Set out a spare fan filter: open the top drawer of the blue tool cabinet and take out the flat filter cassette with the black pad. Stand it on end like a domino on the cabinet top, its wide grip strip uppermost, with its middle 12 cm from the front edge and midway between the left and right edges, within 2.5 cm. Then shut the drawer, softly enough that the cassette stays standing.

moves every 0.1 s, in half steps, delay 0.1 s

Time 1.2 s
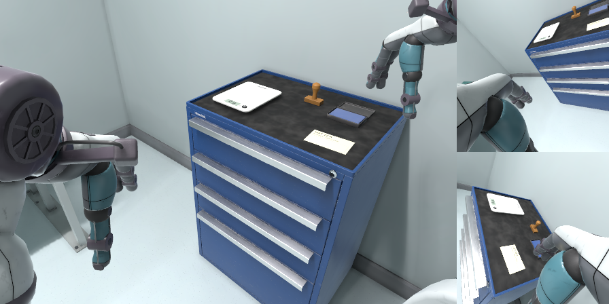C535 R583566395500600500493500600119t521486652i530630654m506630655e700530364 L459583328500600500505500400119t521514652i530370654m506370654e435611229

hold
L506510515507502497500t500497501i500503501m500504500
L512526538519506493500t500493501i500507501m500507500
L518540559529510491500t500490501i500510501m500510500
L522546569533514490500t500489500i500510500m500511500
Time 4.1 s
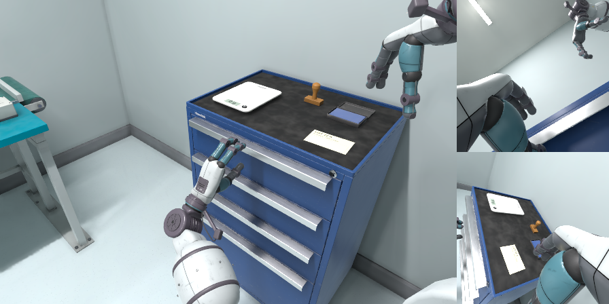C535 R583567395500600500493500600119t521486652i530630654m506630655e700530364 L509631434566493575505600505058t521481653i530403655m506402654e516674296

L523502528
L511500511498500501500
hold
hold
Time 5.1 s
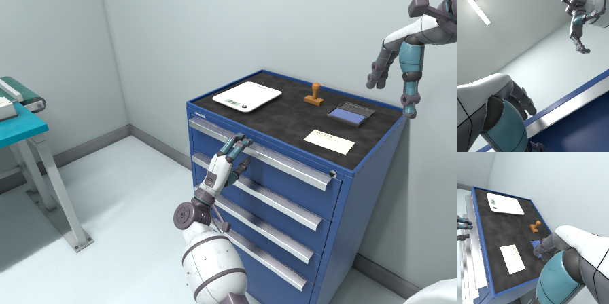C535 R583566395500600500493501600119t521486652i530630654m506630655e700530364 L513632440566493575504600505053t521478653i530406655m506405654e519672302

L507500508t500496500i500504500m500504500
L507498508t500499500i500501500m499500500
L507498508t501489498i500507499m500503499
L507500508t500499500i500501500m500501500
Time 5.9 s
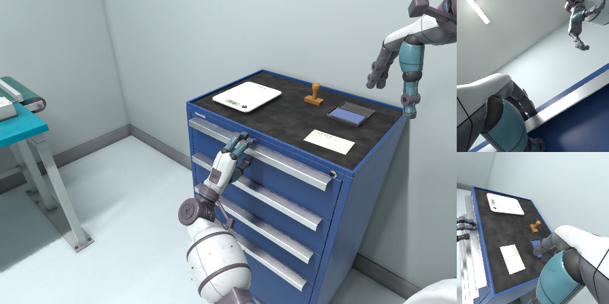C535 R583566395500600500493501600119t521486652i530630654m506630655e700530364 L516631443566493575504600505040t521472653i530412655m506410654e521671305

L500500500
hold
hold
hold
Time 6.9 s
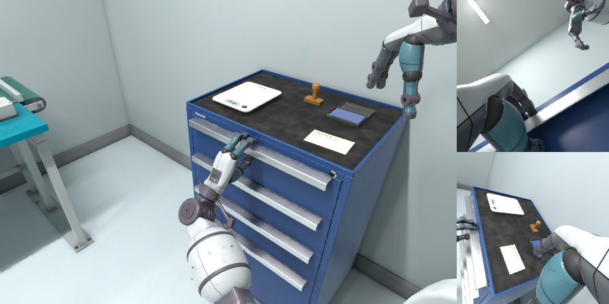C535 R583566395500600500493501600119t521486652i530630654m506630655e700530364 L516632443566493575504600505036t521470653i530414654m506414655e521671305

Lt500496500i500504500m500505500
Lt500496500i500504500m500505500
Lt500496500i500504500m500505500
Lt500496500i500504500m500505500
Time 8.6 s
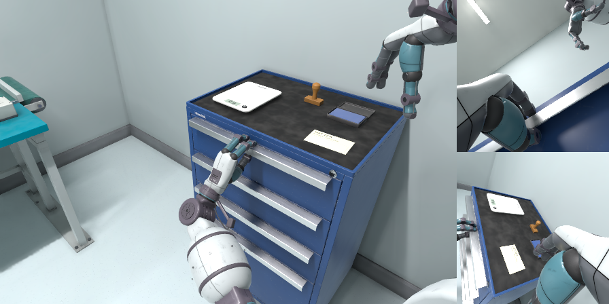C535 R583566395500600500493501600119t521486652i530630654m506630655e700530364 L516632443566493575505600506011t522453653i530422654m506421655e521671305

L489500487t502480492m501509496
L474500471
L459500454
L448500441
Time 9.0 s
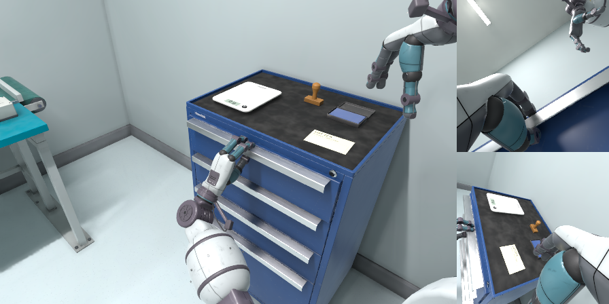C535 R584567395500600499493501600119t521486652i530630654m506630655e700530364 L514632440566492575505600506010t522452652i530422654m506422654e521671304

L437500430
L430500422
L425500415500500500500
L421500410
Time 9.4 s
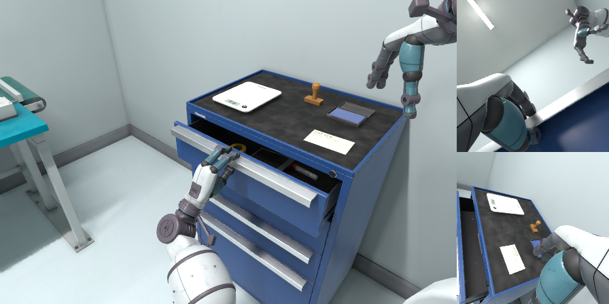C535 R583567395500600499493501600119t521486652i530630654m506630655e700530364 L501632426566492575505600506010t522452652i530422654m506422654e516674294

L420500408
L420500408
L422500412
L424502413500500500500
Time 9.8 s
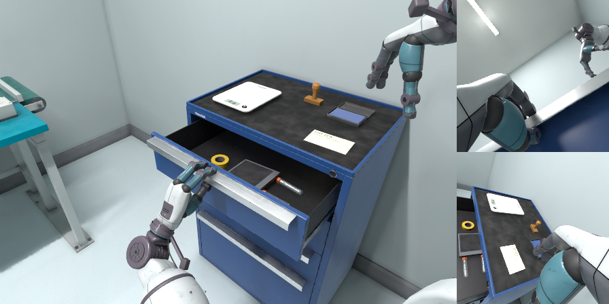C535 R583567395500600499493501600119t521486652i530630654m506630655e700530364 L485632408566491575506600507009t522452652i530422654m506422654e510676282

L432500421
L440500431
L453500445
L464500456
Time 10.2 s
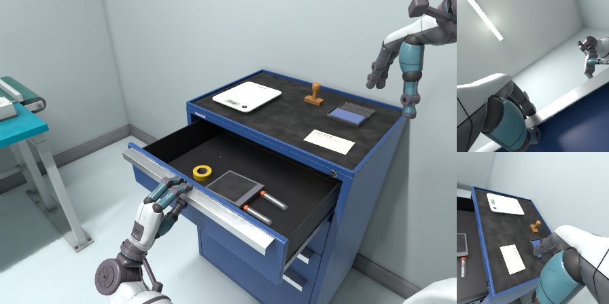C535 R583567395500600499493501600119t521486652i530630654m506630655e700530364 L471632392565490575507600507009t522451652i530422654m506422654e505676273

L479500474
hold
hold
hold
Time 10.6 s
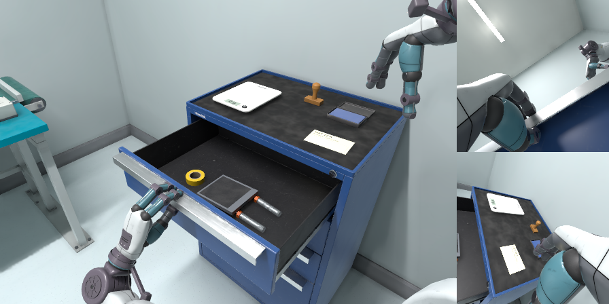C535 R583567395500600499493501600119t521486652i530630654m506630655e700530364 L467632388565490575507600507009t522451652i530423654m506422654e503676269

Rt500499500i500502500
Rt500492497i500510496m500505498
Rt500482490i500518490m500515491
Rt502474483i500526481m500521485
Rt501476481i500522481m500522483
Rt499486488m500513488
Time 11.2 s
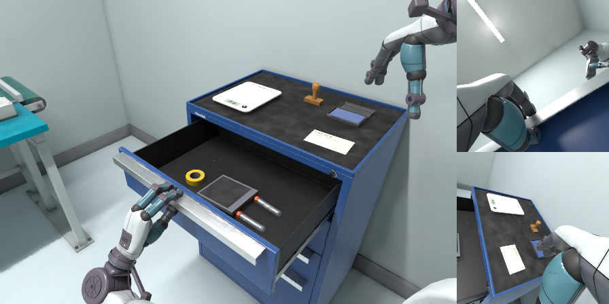C535 R583567395500600499493501600119t522470644i530646646m506643647e700530364 L467632388565490575507600507009t522451652i530423654m506422654e503676270

Rt499493493i500506492m500510491
Rt499498497
hold
hold
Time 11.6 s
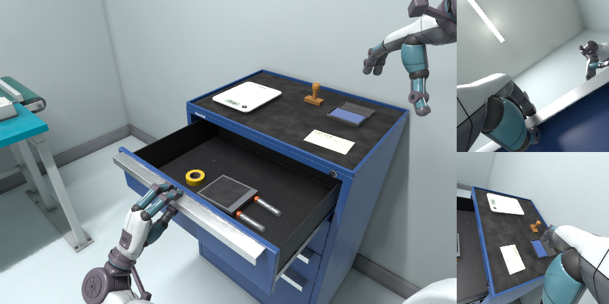C535 R583566395500600500493501600119t521456631i530659631m506659633e700530364 L467632388565490575507600507009t522451652i530423654m506422654e503676270

R473504508500506500500t500509508i500496504m500496504
R444506515500512500500t500513510i500492507m500492507
R416512521500518500500i500489510m500489510 L500502500
R407516525502522499500t500505504i500489510m500488510
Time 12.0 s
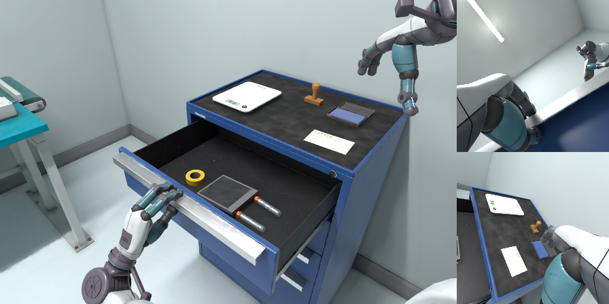C535 R578567397500600499498501600119t521462636i530656634m506657635e693529367 L468631388565490575507600507009t521452652i530423654m506422654e502676270

R404522528503522501500i500495504m500495504 L503500501
R401528527503522501500i500495504m500495504
R401534527503522501500i500497502e383490519
R403538526503522501500t500501500e383470506
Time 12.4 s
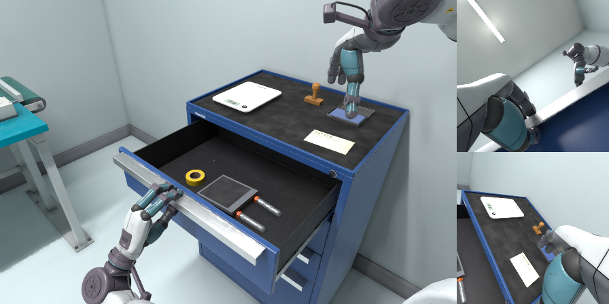C535 R555572403500600499516501599119t521467641i530646643m506646644e664527375 L467631388566490575507600507009t521452652i530423654m506422654e502676270

R407542527503522501500t500502501e387478502
R409546526503524501500e388502504
R413560524503524501500t501502501
R417566525503522501500t500503501i500497501m500498500
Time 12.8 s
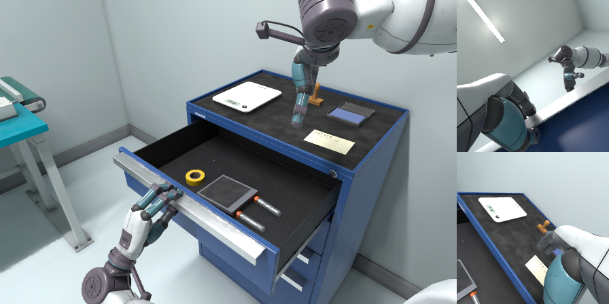C535 R536582408500600499532500595119t521470642i530644645m506645646e640527375 L467631388565490575507600507009t522451652i530423654m506422654e503676270

R425572522503522503500t500501500i500499500m500499500
R431578520503522503500t500501501e406558501
R438584517503522501500i500502500m500501500e414568498 Le497500497
R444590517503524501500i500501500e419566494
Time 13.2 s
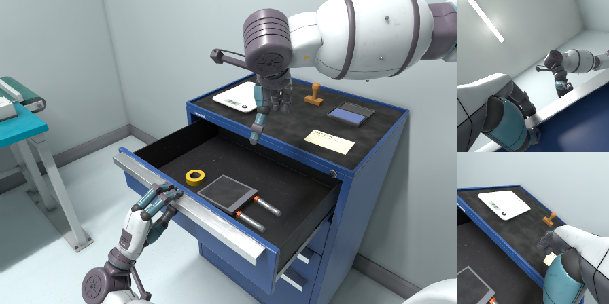C535 R522595412499600500546500589119t521472643i530643645m506643646e625535376 L468631388565490575507600507009t521452652i530423654m506422654e502676270

R452594514503524501500e428566491
R459598511503522501500e432568489
R467604510503520501500e443574490
R471604509503516501500e451576489
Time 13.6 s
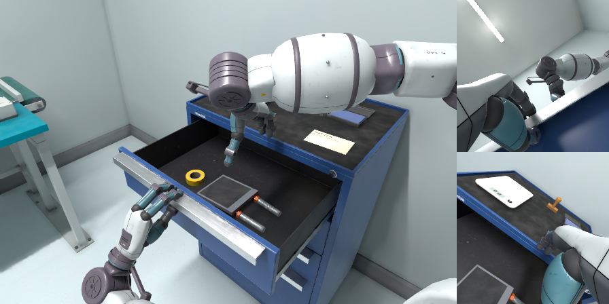C535 R511614415499600501560500580119t521472643i530644645m506644646e609549374 L467632388565490575507600507009t522451652i530423654m506422654e502676270

R479604506503510501500e467590491
R485602506e480592493
R493594503e489576493
R497580503e495566493
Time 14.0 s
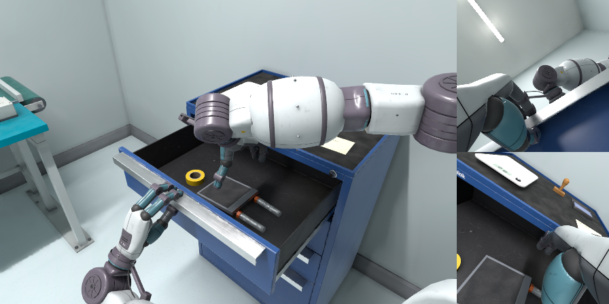C535 R506636416499600501566500575119t521472643i530644645m506644646e600567372 L467632388566490575507600507009t522451652i530423654m506422654e502676270

R498562501e495562493
R500548500e498548494
R500528500
hold
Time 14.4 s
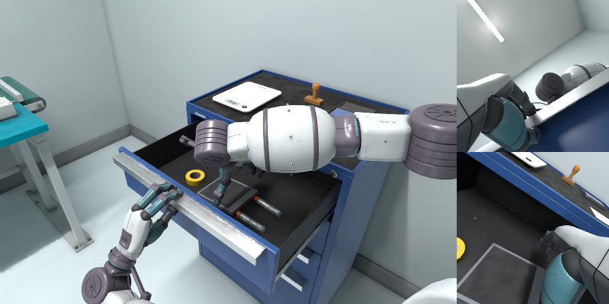C535 R506650417499600502566500575119t521472643i530644645m506644646e599579370 L467632388566490575507600507009t522451652i530423654m506422654e502676270

hold
hold
Rt500502501i500498501m500498501
R499504498t500504503i500498502
R499510498t500508503i500495502m500497501
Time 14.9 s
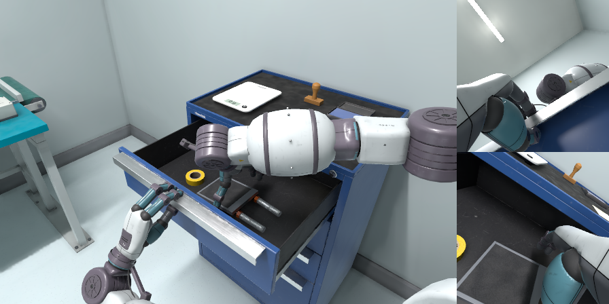C535 R506651417499600502566499575119t521473644i530643645m506643646e599580370 L467631388566490575507600507009t522451652i530423654m506422654e502676270

R499512498t501500500i500499501m500499501
R500512500t500502501i500499501
R500510500t500509503i500492503m500496501
R502510499t500498500i500499501m500499501
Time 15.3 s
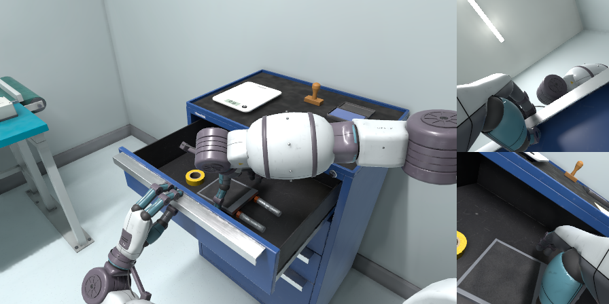C535 R505654417499600502566499575119t521478647i530639648m506641647e599581370 L467632388566490575507600507009t522451652i530423654m506422654e502676270

R500510500t500499500i500499501
R500510500t500508502i500494502m500497501
R500510500t500499500i500501500m500499501
R503510501t500497499
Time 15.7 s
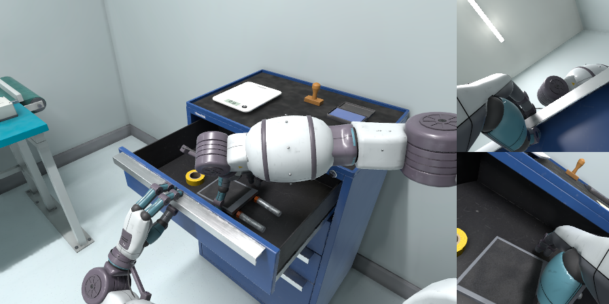C535 R505656417499600502566499575119t521483648i530634650m506639648e599582369 L467632388566490575507600507009t522451652i530423654m506422654e502676270

R501512502
R500512500
R499512498e497518497
R500510500e500522496
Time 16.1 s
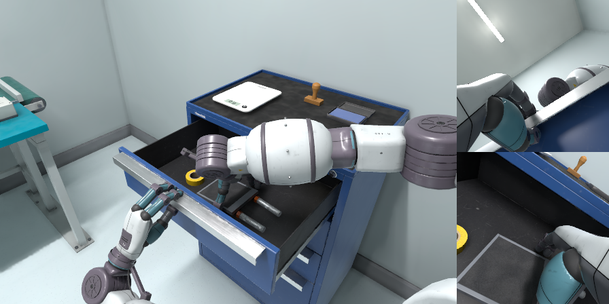C535 R505658417499600502566499575119t521477647i530639648m506640649e598583369 L467631388566490575507600507009t522451652i530423654m506422654e502676270

R500512500e500524496
R502510499e501520497
R502512499e501518497
R500500500e500498500 L500500500500500500500
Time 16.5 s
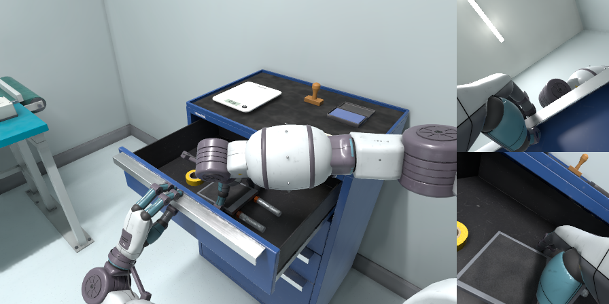C535 R505660417499600502566499575119t521477647i530639648m506640649e599588368 L468631388566490575507600507009t521451652i530423654m506422654e502676270

hold
hold
hold
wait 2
R501494502500500500500
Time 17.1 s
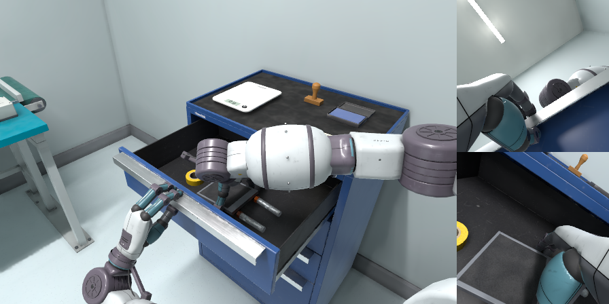C535 R505660417499600502566499575119t521477647i530639648m506640649e598587368 L467631388566489575507599508009t522451652i530423654m506422654e503676270

R501488502
R500488500
hold
hold
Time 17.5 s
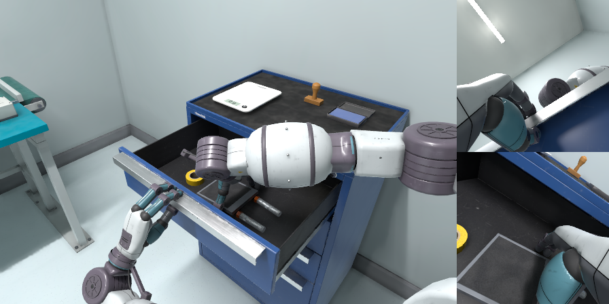C535 R505658417499600502566499575119t521477647i530639648m506640649e599586368 L467631388566489575507599508009t522451652i530423654m506422654e503676270

hold
Rt500504502i500495502m500497502
Rt500506503i500493503m500495503
Ri500494503m500495503
Rt500504502i500497502m500495503
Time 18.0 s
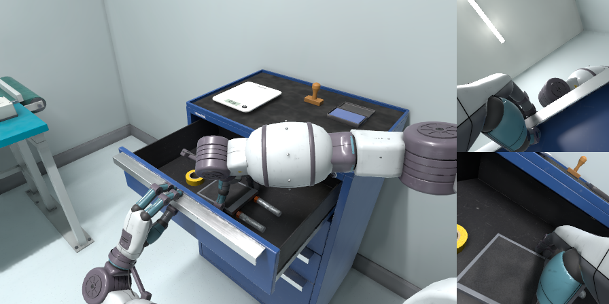C535 R505658417499600502566499575119t521481649i530634651m506636651e599586368 L467631388566489575507599508009t522451652i530423654m506422654e503676270

Rt500503502i500498502m500495503
Ri500496502m500495502
Rt500503502i500495502m500495501
Rt500504502i500495502m500495500
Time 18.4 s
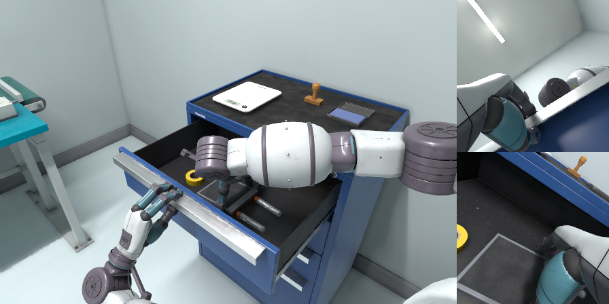C535 R505658417499600502566499575119t521484651i529630653m506629654e599586368 L467631388566489575507599508009t522451652i530423654m506422654e503676270

Rt500503501i500501500m500495500
Rt500501500i500502499m500495500
Rt500504501i500498500m500499500
Rt500511503i500494502m500498501
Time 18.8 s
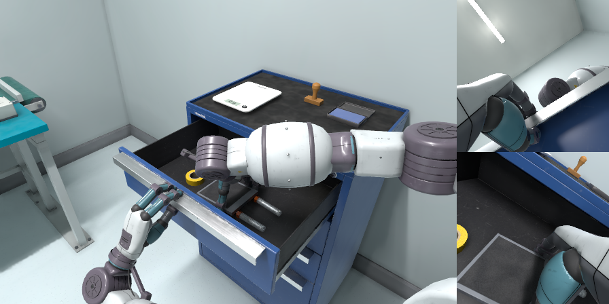C535 R505658417499600502566499575119t521484651i530630654m506626654e599586368 L467631388566489575507599508009t522451652i530423654m506422654e503676270

Rt500518505i500493502m500497501
Rt500519505i500493502m500495501
R500490500i500491502m500494500
R500472500t500516504i500490503m500492501
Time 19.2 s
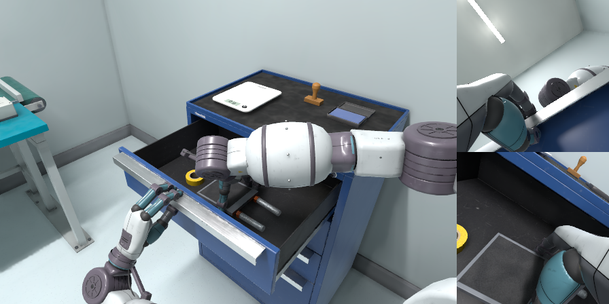C535 R505658417499600502566499575119t521487652i530629654m506627655e599586368 L467631388566489575507599508009t522451652i530423654m506422654e503676270

R500448500500494500500
R500428500500484500500
R503414501500474500500
R504408505500466500500
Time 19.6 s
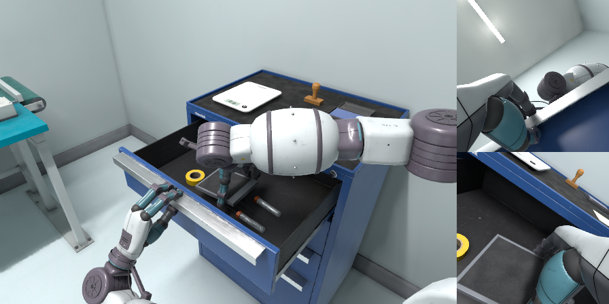C535 R505646417499600503560499580119t521486652i530628654m506626655e601581371 L467631388566489575507599508009t522451652i530423654m506422654e503676270

R505408507500462500500e550446524
R505412509498460501500
R508420510497460499500
R507422512499462498500
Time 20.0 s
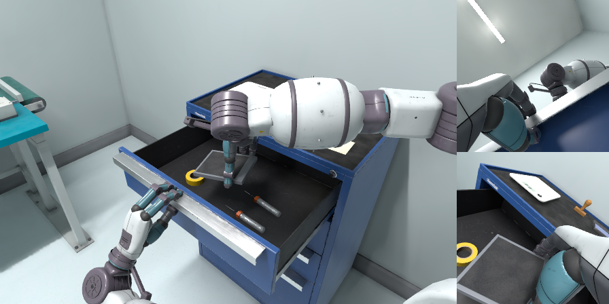C535 R507626418499600502533499595119t521486652i530628654m506626655e613566376 L467631388566489575507599508009t522451652i530423654m506422654e503676270

R507430512498464494500
R508438514497466486500
R506444515496468478500
R504446516497470475500
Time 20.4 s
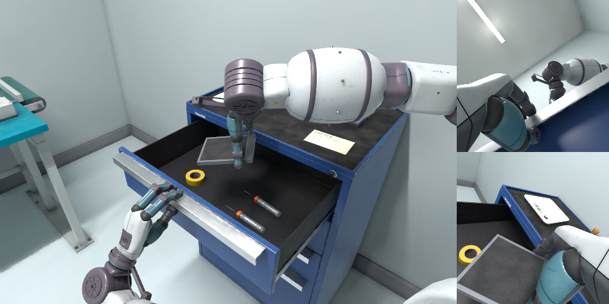C535 R508614421506600501510499599119t521486652i530628654m506626655e618558377 L467631388566489575507599508009t522451652i530423654m506422654e503676270

R506450515499470475500
R508452516501472474500
R509454518503472473500
R509456518505472473500
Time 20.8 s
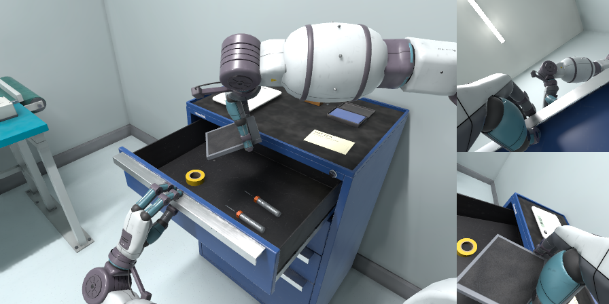C535 R510603424524597503489499599119t521486652i530628654m506626655e615549376 L467631388566489575507599508009t522451652i530423654m506422654e503676270

R510458520506474472500
R510462520508474471500
R512466521508474471500e491474493
R515466522511474472500e498492501
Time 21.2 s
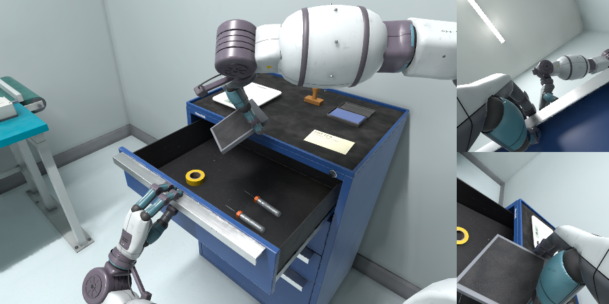C535 R513595429542589515469499595119t521486652i530628654m506626655e613540374 L467631388566489575507599508009t522451652i530423654m506422654e503676270

R516468524513474472500e505500502
R518470525513476472500e506492500
R519472527515476473500e507490502
R519476527517476472500e517504506
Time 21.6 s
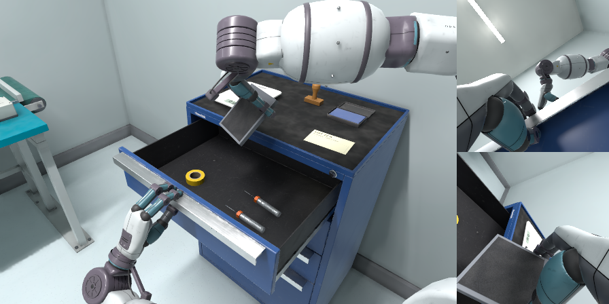C535 R517588435555577531452499588119t521486652i530628654m506626655e613538373 L467632388566489575507599508009t522451652i530423654m506422654e503676270

R522478530517476472500e519498506
R525480533518478474500
R528486534520478473500e526490505
R526490535522478474500e532512511
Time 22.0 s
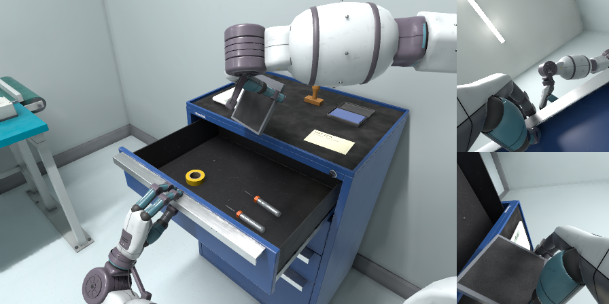C535 R522583442562561550438499578119t521486652i530628654m506626655e617537374 L467631388566489575507599508009t522451652i530423654m506422654e503675270

R528494539523478476500e535512513
R533496543523480476500e542504510
R535498547525484476500e537518512 Le500500496
R538510554526490473500e523528510
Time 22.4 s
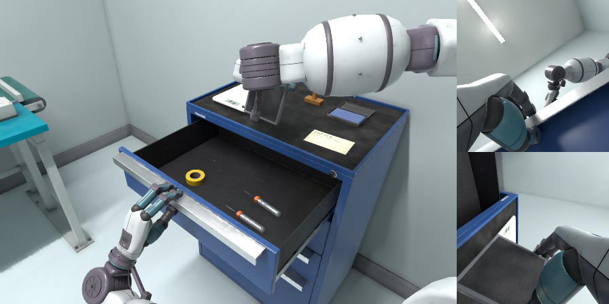C535 R528580452562539568426499568119t521486652i530628654m506626655e624538376 L467631388566489575507599508009t522451652i530423654m506422654e503676270

R540522560529496474500e516532509
R543530563529500474500e509534507
R538540554523500481500
R527538543513500489500
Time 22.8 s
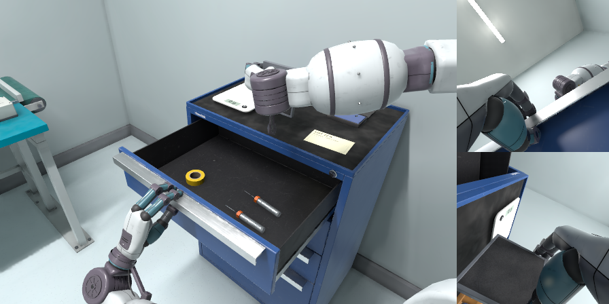C535 R537584465565514575425500566119t521486652i530628654m506626655e628545378 L467631388566489575507599508009t522451652i530423654m506422654e503676270

R516530526e504508500
R508514510e502496499
hold
hold
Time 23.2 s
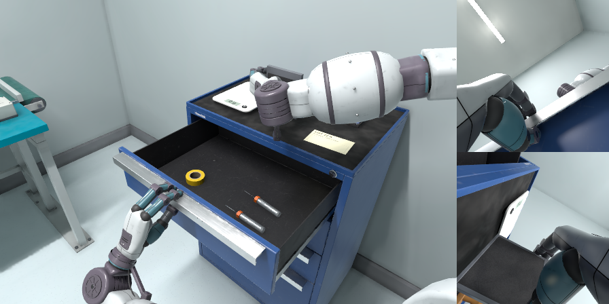C535 R540589469565509575424500565119t521486652i530628654m506626655e628547379 L467632388566489575507599508009t522451652i530423654m506422654e503676270

hold
R498500501
R496502501498500501500
R494506500i499491502m501494500
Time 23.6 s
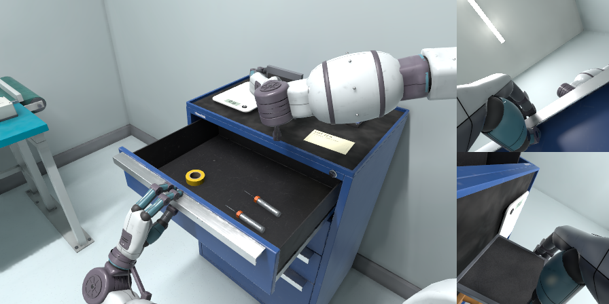C535 R540589469565509575424500565119t521486652i530628654m506626655e628547379 L467631388566489575507599508009t522451652i530423654m506422654e503676270

R494506500497498503500
R493506498
R496504500e496510501
R494508500498500501500e496516501
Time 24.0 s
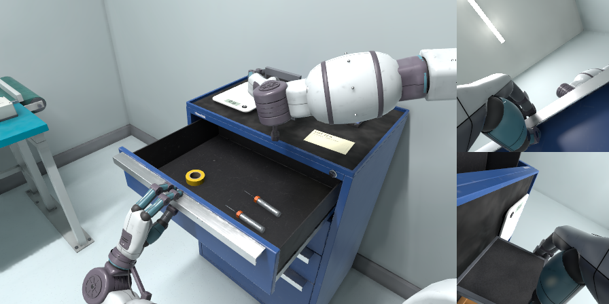C535 R538590469564512576424500565119t521485651i530627654m506625655e628548379 L467631388566489575507599508009t522451652i530423654m506422654e503676270

R498508501
R500510500
R500508500
R500510500
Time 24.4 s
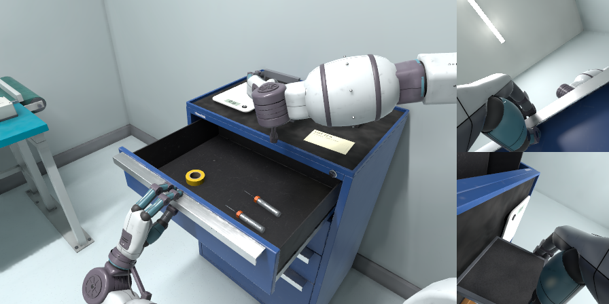C535 R538592469564513575424500565119t521485651i530627654m506625655e627550379 L467631388566489575507599508009t522451652i530423654m506422654e503676270

R500508500
R500508500
R500508500
R500508500
